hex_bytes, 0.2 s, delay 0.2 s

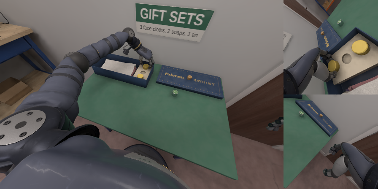R 466 341 62, -1 100 -5, 16 6 99, 60, tips 15 9 124, 24 84 126, 6 84 125, -10 41 66, -21 39 60. L 32 431 566, 6 98 17, -95 0 31, 35, tips 15 -21 124, 24 -71 125, 6 -70 125, -10 -42 56, -22 -41 51. Base. Camera 495, 0 81 58, 100 0 0

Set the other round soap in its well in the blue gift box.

8008008008008008005ED8008008008008008008008008008008008008008008008007FE80A8008008009AE7FD86C80E8027BE80F8007C9813800800800800800800800800800
